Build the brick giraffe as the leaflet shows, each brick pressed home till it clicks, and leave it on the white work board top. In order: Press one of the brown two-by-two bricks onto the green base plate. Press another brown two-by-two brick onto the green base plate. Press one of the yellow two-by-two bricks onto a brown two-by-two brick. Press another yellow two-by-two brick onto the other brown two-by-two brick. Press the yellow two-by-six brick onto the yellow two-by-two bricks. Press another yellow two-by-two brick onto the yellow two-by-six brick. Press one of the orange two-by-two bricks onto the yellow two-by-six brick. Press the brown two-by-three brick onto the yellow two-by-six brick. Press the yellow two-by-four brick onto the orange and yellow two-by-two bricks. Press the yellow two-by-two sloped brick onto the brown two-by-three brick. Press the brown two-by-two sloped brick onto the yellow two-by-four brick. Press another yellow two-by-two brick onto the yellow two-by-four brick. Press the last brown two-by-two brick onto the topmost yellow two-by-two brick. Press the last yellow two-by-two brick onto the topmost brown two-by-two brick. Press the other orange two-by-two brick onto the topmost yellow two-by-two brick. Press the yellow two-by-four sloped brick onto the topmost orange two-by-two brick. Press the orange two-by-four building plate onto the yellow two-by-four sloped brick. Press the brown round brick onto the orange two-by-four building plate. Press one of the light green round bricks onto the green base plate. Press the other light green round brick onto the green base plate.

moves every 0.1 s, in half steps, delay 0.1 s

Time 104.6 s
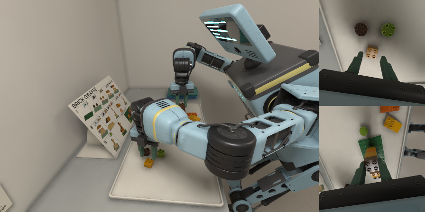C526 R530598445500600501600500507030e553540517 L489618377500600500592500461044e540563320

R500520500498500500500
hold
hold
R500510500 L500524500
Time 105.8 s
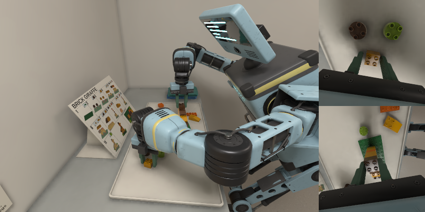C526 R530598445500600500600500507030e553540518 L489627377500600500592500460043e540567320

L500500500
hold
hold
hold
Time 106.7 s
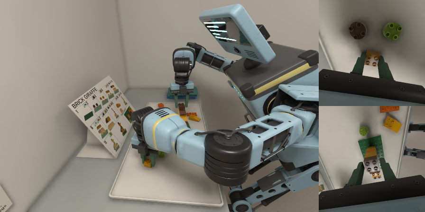C526 R530596445500600500600500507041e554539518 L488625377500600500592500460031e540566320

R462498594500484500503 L541428569500486500500e487456527
R453528620500480500500 L552434594500482498500
R450544623500478500500 L559444603500480498500
R451548623502478500500 L563448605500478498500
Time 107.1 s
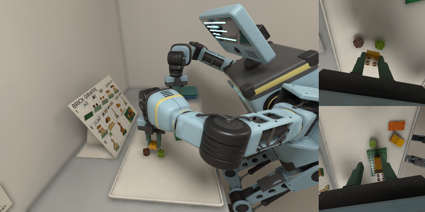C526 R523593462500600500598500518044e559541530 L496610390500600500595500469031e538558325

R451548623502480500500e534538560 L565446606500478498500e479458568
R451550623502480500500e533534552 L565448606500480498500
R452548624502478502500e528536543 L563448605500480500500
R453548622502478500500e524532535 L563448605500478500500
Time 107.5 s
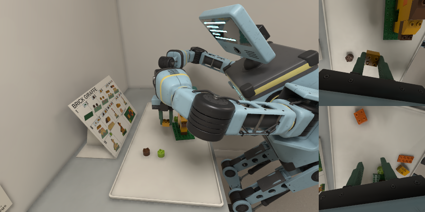C526 R512604489500600500594500533044e565551544 L510599413500600500599500485031e533550340

R456548610500480500500 L561448603500478498500
R470552575500486500500 L562452601500478498500
R484548536 L556458593500482500500
R495528512502498502500 L538492560502488500500e504486555
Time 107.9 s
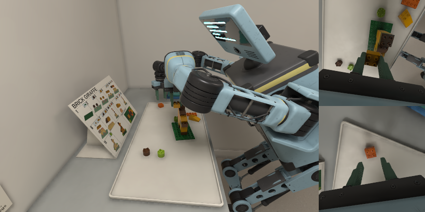C526 R503616512501600499588500547044e569559550 L525587438500600499600500503031e533540364

L517524528502494500500e500502522
L505526507
R498500498 L502512500
L500502500
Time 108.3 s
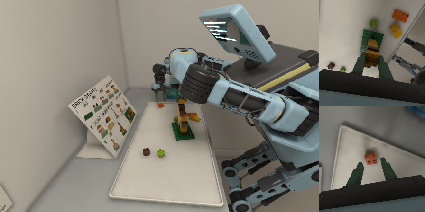C526 R503618513500600500588500547044e570559550 L529589444500600500600500507031e533540367

hold
hold
L500506500
L500512500
L500514500
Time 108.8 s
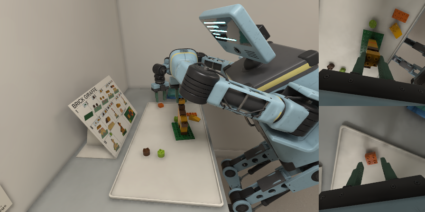C526 R502618513500600500588500547044e569559550 L529590444500600500600500507031e533541367

L500512500
L500516500
L502524500
hold
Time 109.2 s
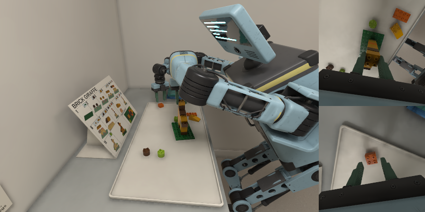C526 R503618513500600500588500547044e569559550 L529593444499600500600501507031e532542367

hold
R498524498 L500510500
R496546496 L500502500
R496548498
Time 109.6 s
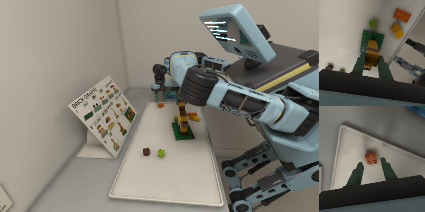C526 R502622512500600500588500547044e569562550 L529593444499600500600501507031e532542367

R498534500500498500500
R502518500
R502506500500500500500
hold
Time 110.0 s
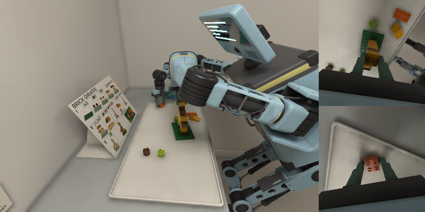C526 R502628512500600500588500548044e568564549 L529593444499600500600501507031e532542367

R500500500500500500476 L500500500500500498510
hold
hold
hold
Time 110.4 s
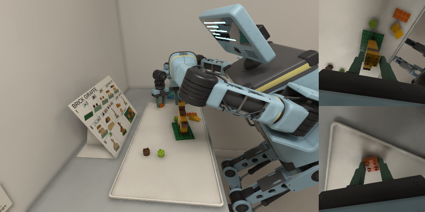C526 R502628512500600500588500548031e568564550 L529593444500600500600500507041e532543367

hold
hold
R500476500 L500474498
R501448494500502500500 L493450491500498500500e511470495
R514428465500506500500 L466452462500496502500
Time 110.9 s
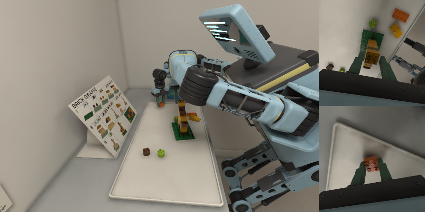C526 R502624512500600500588500547031e569563550 L529589444500600500600500508041e532542367

R527424435500512500500 L437474429500494500503
R534428409500516500500e488456479 L419510409500490500500
R539436396500518500500e483458472 L416544404500490500500
R544440392498518498500e478458463 L419564409498492500500
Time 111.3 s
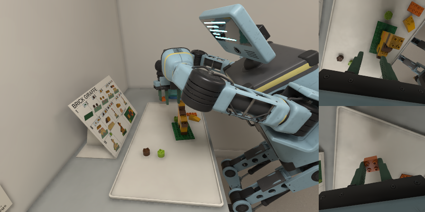C526 R508609497499600500592501539031e568555547 L515587428500600500599500513044e533541356

R544440392498518498500 L421568411500490500500
R544440394498520500500 L421570411500490502500
R544440392498520500500 L421568409500490502500e503538452
R544440392498518498500 L423568413498490500500e506536458
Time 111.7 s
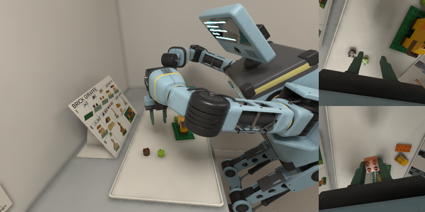C526 R519594471499600500597501523031e561543535 L496603406500600500598500521044e533553339

R544440394498518498500 L428568420500492502500e506534466
R543444398500518500500 L452564445500494502500
R540454406500516500500e487454430 L479552474
R527490439498510500500 L495530493
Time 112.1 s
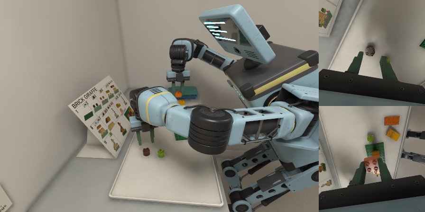C526 R528583451500600501599500512031e558536524 L485615394500600500597499526044e534558334

R511522471498506500500
R503526494
R500510500 L500500502
hold
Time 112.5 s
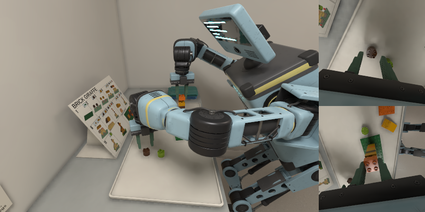C526 R530585445500600500600500507031e556534517 L485618394500600500597500526044e533560334

hold
hold
R500506500
R500510500
R500512500
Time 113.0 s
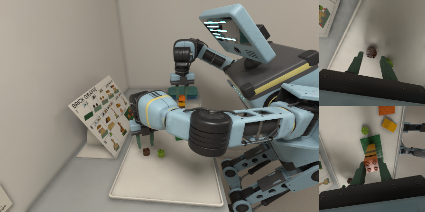C526 R530586445500600500600500507031e556534517 L485618394500600500597500526044e533560334

R500514500
R500518500
R500522500
R500520500
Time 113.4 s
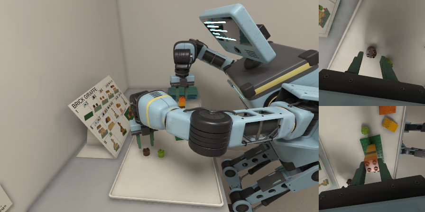C526 R530588445500600500600500507031e555535518 L485618394500600500597500526044e533560334

hold
hold
R500510500
R500504500500500500510
R500502500
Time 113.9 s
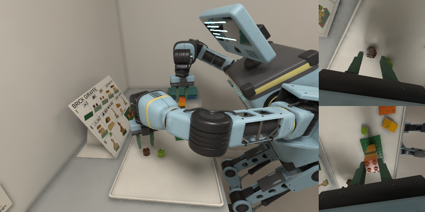C526 R530588445500600500600500507031e555535517 L485618394500600500597500526044e533560334

hold
hold
R500494500
R500472500
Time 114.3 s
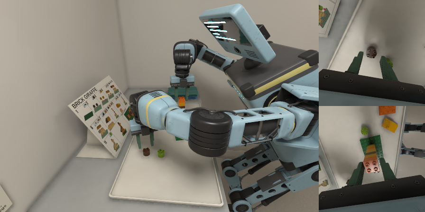C526 R530589445500600500600500507041e555535517 L485618394500600500597500526044e533560334

R502450504498506500500
R520450520500534500500e527464515
R536462538500566500503e536468538
R545490547500586500500
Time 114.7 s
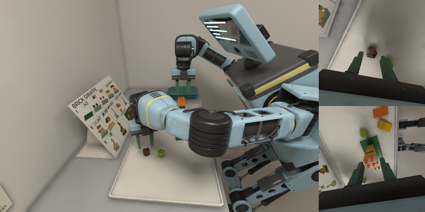C526 R533580448500600500599500490041e558531519 L485618394500600500597500526044e533560334

R543518547500596498500
R536542538500598498500
R529558529500600500500e525492529
R523568525500600500500e520494520
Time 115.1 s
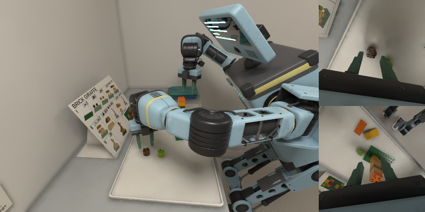C526 R542585457500600500568500427044e566528529 L485618394500600500597500526044e533560334

R520574522500600500500e512498515
R518576520498600500500e507502511
R520576520498598500500
R520574520500596500500e490534519
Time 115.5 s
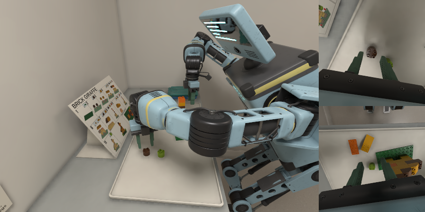C526 R546601462500600500499500400044e569527533 L485618394500600500597500526044e533560334

R518570518500588500500e479566530
R511564511498558500500e477570524
R506554505500528500500e481548508
R502530500
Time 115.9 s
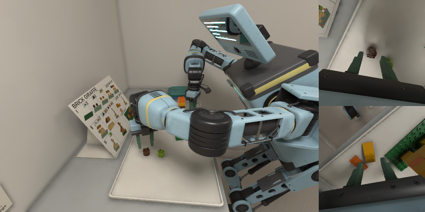C526 R550616466500600500449500414044e565538537 L485618394500600500597500526044e533560334

hold
R500500500500500500500
hold
hold
R502508504
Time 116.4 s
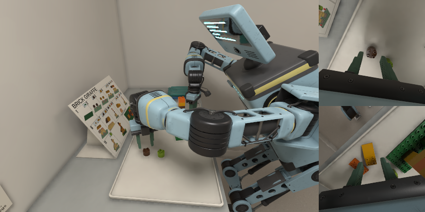C526 R550618465500600500447500415044e564541537 L485618394500600500597500526044e533560334

R503518508
R503530506
R502538502
R500536500
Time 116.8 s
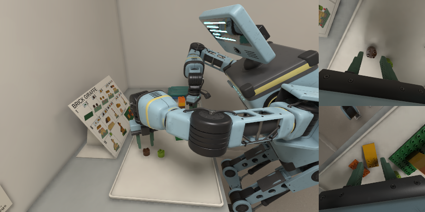C526 R550623467500600500447500415044e564543538 L485618394500600500597500526044e533560334

R500528500
R500516500
hold
hold
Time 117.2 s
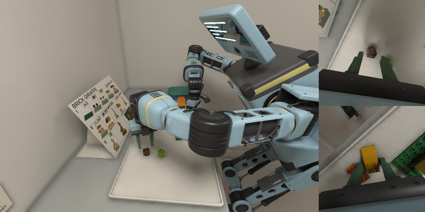C526 R550628467500600500447500415044e562547537 L485618394500600500597500526044e533560334

R500500500500502500476
hold
hold
hold
hold
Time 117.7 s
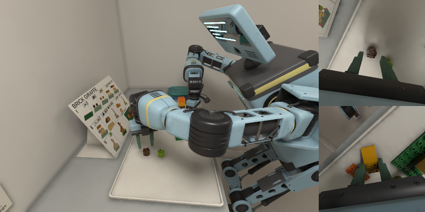C526 R550628467500600500446500416031e562547537 L485618394500600500597500526044e533560334

hold
R500472500500498500500
R498442498500492500500e516466504
R493418493500466500500e518458500
R487406487500438500500e515464496
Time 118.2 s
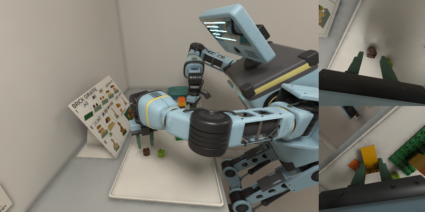C526 R550620466500600500451500413030e563543538 L485618394500600500597500526044e533560334

R484406484500416500500e511470493
R482410482502404500500
R480410480502400500500
R480412478500398500500
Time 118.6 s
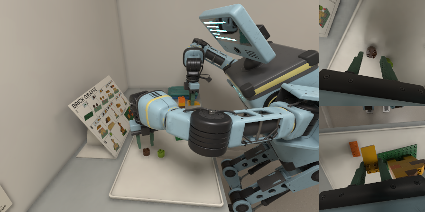C526 R546599463499600500514500401030e566536537 L485618394500600500597500526044e533560334

R478414478500398500500
R476418477500398500500e485490470
R469430471502398500500e478492459
R462448460502400500500e469500450
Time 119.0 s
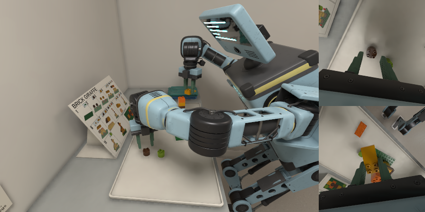C526 R541581458500600500579500439030e563534532 L485618394500600500597500526044e533560334

R453472451500404500500e462510442
R449494448500414500500
R466520464500444502500
R484538484500474502500
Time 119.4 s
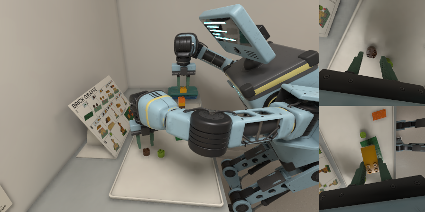C526 R532576447501600500600499501030e556536520 L485618394500600500597500526044e533560334

R496530496
hold
hold
R500500500500500500500
hold
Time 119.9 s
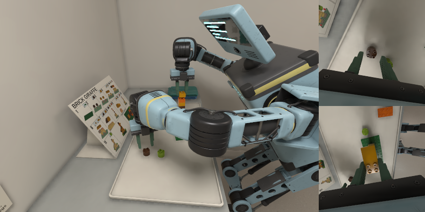C526 R531581446500600500600500507031e554539518 L485618394500600500597500526044e533560334

R498504502
R498508502
R498512502
R500514500
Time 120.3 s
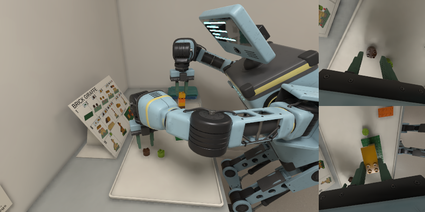C526 R530582446500600500600500507031e553540518 L485618394500600500597500526044e533560334

R500518500
R500524500
R500522500
hold
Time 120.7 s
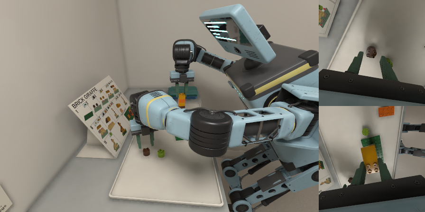C526 R530583446500600500600500507031e553541519 L485618394500600500597500526044e533560334

hold
R500512500
R500504500500500500511
R500502500
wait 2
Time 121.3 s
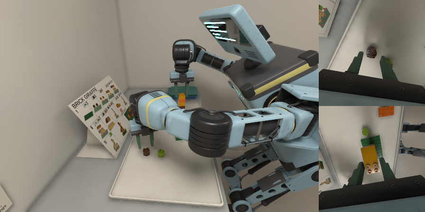C526 R530584446500600500600500507042e553541519 L485618394500600500597500526044e533560334

R500494500
R504472504
R510452517
R534462556500502500500e533480552
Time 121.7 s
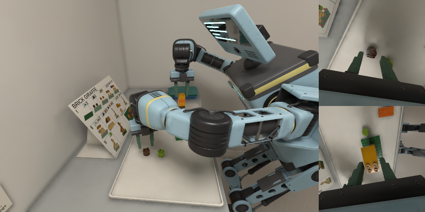C526 R531580447500600500600500507042e555539520 L485618394500600500597500526044e533560334

R558490595500506500535e552496594
R565530610500508500500e559522609
R560564601500508498500
R546598575500508498500
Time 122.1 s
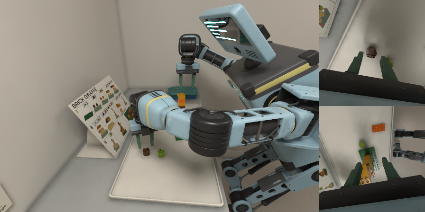C526 R542581467499600500600501503066e566543541 L485618394500600500597500526044e533560334

R533622552502506500500
R524632539502506500500e523568545
R521628532500506498500e522562537
R514602522e514550524
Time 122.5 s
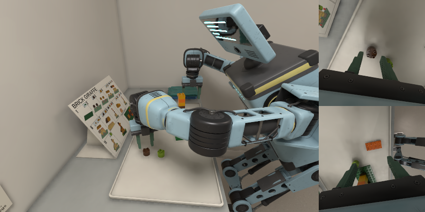C526 R549604477499600500600501499077e571554550 L485618394500600500597500526044e533560334

R507570511e507534511
R504536502
hold
R500500500
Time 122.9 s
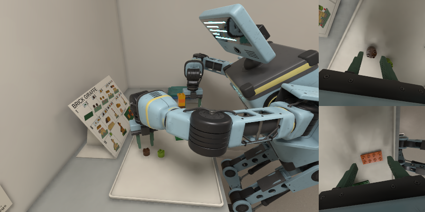C526 R551620480500600500600500497077e573562553 L485618394500600500597500526044e533560334

hold
R498504500
R498524500
R500544498
R500544500
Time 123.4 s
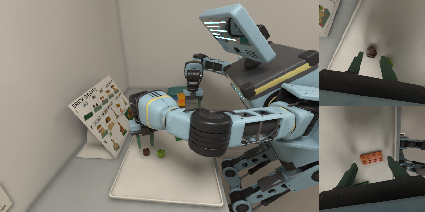C526 R551622480500600500600500497077e573563553 L485618394500600500597500526044e533560334

R500532500
R500518500
hold
hold
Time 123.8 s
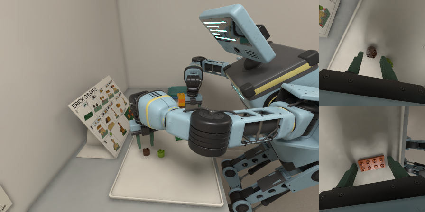C526 R551629480500600500600500497077e572567553 L485618394500600500597500526044e533560334

R500500500500500502476
hold
hold
hold
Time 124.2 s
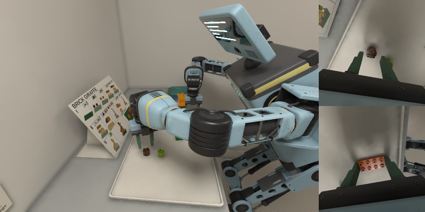C526 R551629480500600500600500497063e572567553 L485618394500600500597500526044e533560334

hold
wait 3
R500474500
R498442498
R493406489e493448491
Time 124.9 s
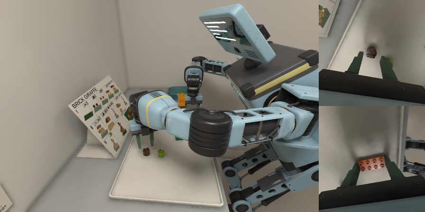C526 R551625480499600500600501497063e572564553 L485618394500600500597500526044e533560334

R488382481500498498500e488432479
R485368474500494498500e487428474
R483368470500494498500e482430462
R482370466500494500500e482432458
